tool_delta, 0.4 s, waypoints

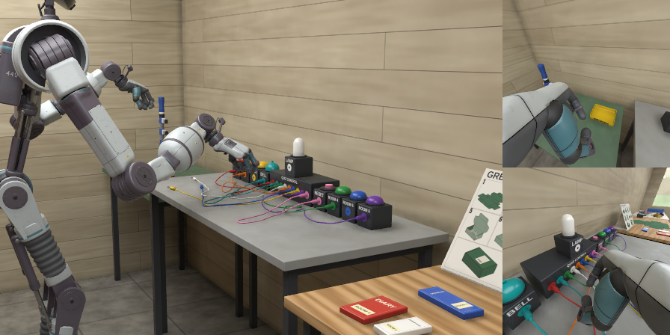R -15 452 2453, 34 88 34, 74 -2 -67, 10, tips 24 37 133, 26 80 135, 8 54 93. L -490 252 3013, 43 88 -18, -38 0 -92, 10, tips 24 -37 133, 26 -80 135, 9 -54 93. Base. Camera 553, 0 17 98, 100 1 0

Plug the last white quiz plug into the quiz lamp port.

R531358497527501454500t500500500i500500501m500500500 L500500500500500500499t500501500i500499500m499499500 B500500500
